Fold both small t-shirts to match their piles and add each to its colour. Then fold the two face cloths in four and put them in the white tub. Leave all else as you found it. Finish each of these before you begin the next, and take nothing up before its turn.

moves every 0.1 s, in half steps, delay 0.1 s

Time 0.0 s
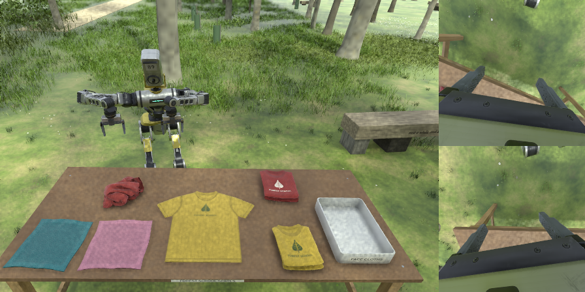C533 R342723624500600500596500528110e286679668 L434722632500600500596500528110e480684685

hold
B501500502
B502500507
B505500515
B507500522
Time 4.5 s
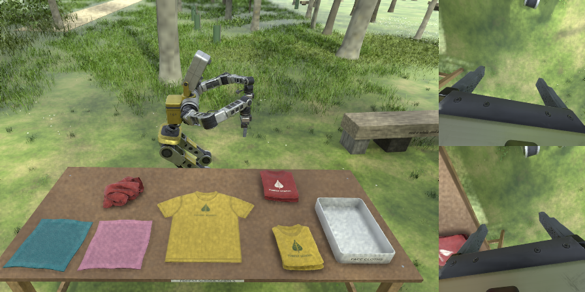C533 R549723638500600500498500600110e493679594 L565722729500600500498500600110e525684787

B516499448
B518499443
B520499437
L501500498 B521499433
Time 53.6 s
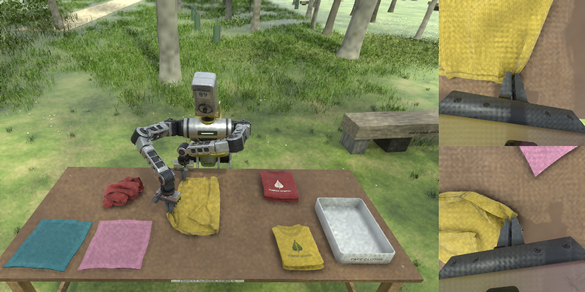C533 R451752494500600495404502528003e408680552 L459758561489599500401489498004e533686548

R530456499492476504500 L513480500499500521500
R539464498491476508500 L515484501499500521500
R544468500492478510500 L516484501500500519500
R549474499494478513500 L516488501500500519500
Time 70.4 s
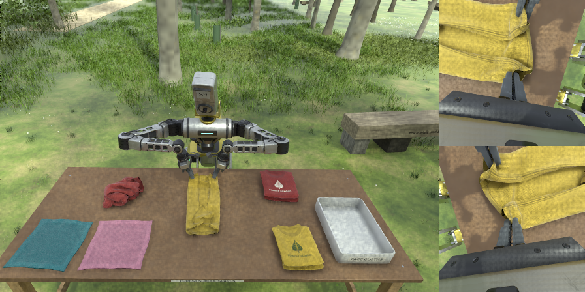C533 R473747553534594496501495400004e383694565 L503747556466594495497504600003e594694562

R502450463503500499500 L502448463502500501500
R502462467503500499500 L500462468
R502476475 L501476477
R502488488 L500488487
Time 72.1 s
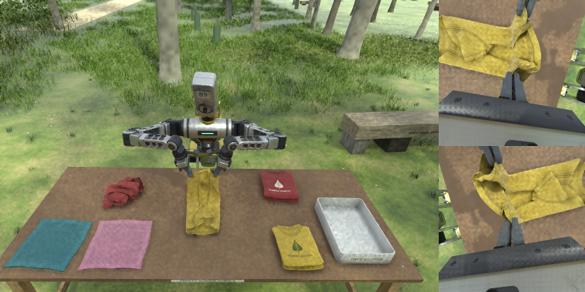C533 R475725522534594504503503400004e395688557 L505725524466594503498497600003e586688558

R504498430508500501500 L505498428508502501500
R505500428 L505500428
R505504428502500501500 L505504428502500501500
R504514430e545500479 L505514428
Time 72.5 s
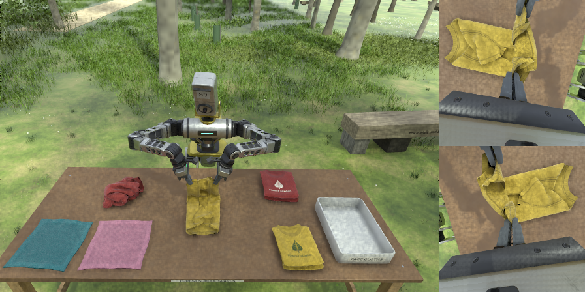C533 R476725509534594508503507400004e404689551 L506725510466594507500493600003e578689553

R503526432500500500500 L506526430
R502534435 L505534434
R503540440 L504540438
R504544442 L502546442
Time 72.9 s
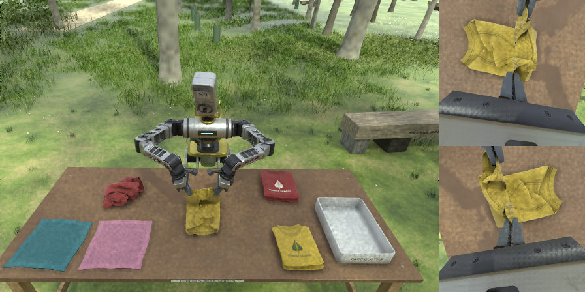C533 R476733493534594508504507400004e414691547 L507733495466594507499492600003e569693549

R504548442 L504548442
R503552446496500501500 L505552445496498499500
R504554449494502500500 L502554448492498498500
R503558453492502499500 L502558454490498499500
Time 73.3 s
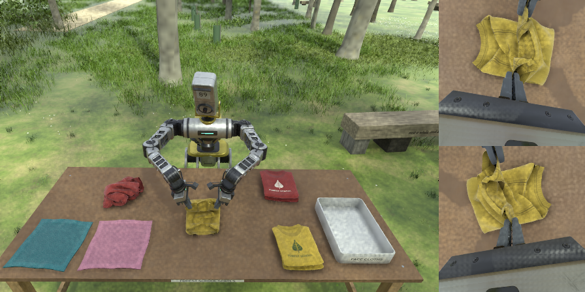C533 R477744482534594505503505400004e424697543 L507744483466594504499496600003e559698546

R503560459490502499500 L501558458489498501500
R502548469490502499500 L502550467491498501500
R501534479492502499500 L501534479494500500500
R499518489 L501516490496500499500
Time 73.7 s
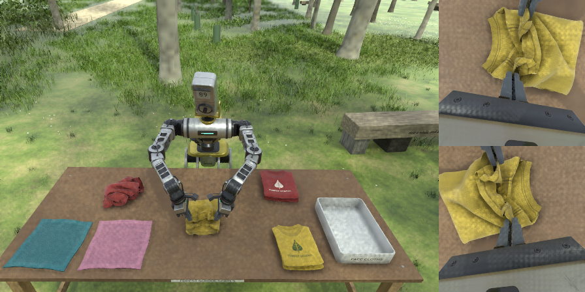C533 R477753476534594499502498400004e429702543 L508753478466594499498501600003e555703545

hold
hold
L500500500
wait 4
R500500500500500500507 L501500498498500499500
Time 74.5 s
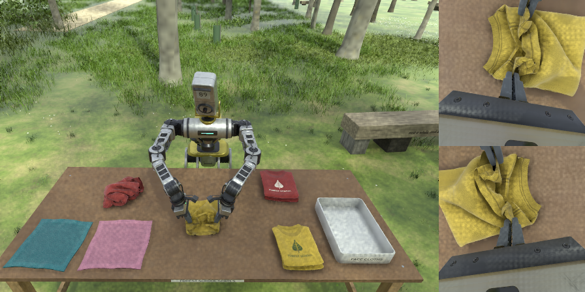C533 R477754476534594499502498400004e429702543 L508754477466594498498501600003e554703545

R501502498496500501500 L501502485492498499500
R500504494489500501516 L501504471485496501518
R500502481484502499500 L501502465480496502500
R498498468479504499503 L502496467479496499507
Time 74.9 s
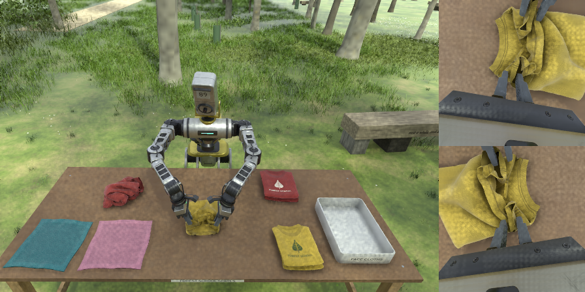C533 R477754473534593490501490401024e426702543 L508754472466593487495513599025e555704545

R500482462477504499500 L506480470479496499500
R497464465477504499505 L507464473479496499505
R494444481485504499500 L509446486
R492432499494502500508 L507434504496500501508
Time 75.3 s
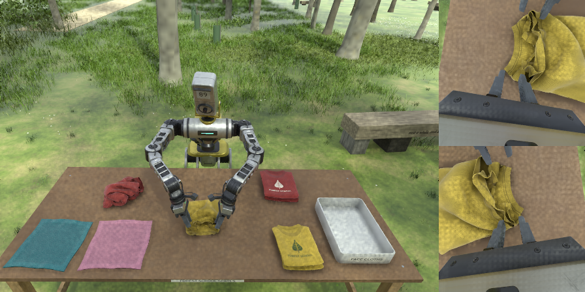C533 R476747468534591478498477403029e423699543 L509747467467591476493523597030e559700546

R492434525500500500500 L503432528502500501500
R491444546504498499506 L501444549506500500505
R493458561508498501500 L498458565508502501500e549466516
R494468570510498501505 L497468573508502501505e553472519
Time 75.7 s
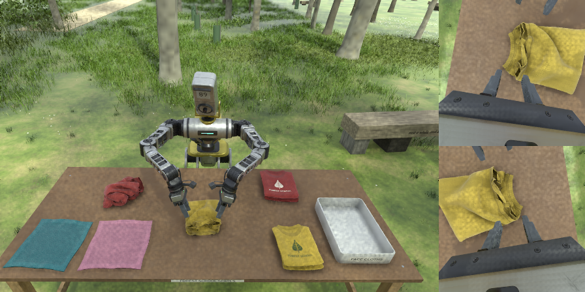C533 R475735476534592480499479402043e415693546 L510735476467592478494521598043e567693548

R496478577510498501500 L496476577510502501500
R496484577511498499504e453482520 L495484578511502499504
R496492577508498501500 L495492580509502499500
R496500577508500502503 L495500580506502500503
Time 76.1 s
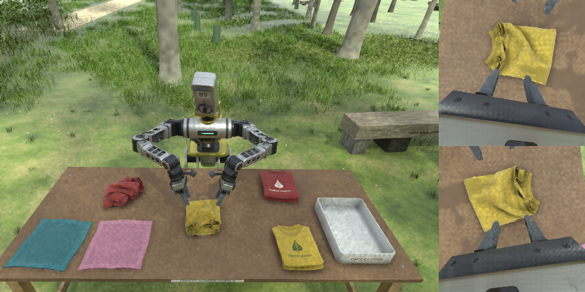C533 R474731492534593486500485401052e405689550 L509731493467593484495515599052e578690552

R499508573508500502500 L493510578507502498500
R501514568507500504500 L493516573508500496500
R501518553 L494516557506500496500
R501514536503498503500 L498514539
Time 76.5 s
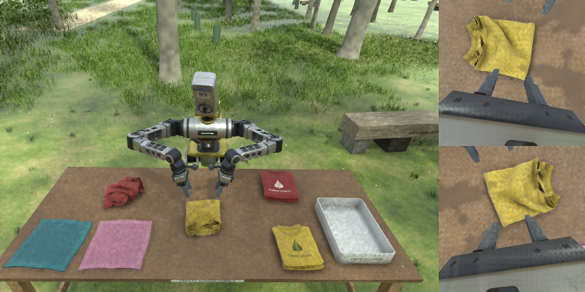C533 R474734506532594490500489401055e399689554 L508734508469594488495511599055e584690556

R498510518 L500508519
R500504506
R500500500500500500500
L498500499
R500506500 L499506502501502498500
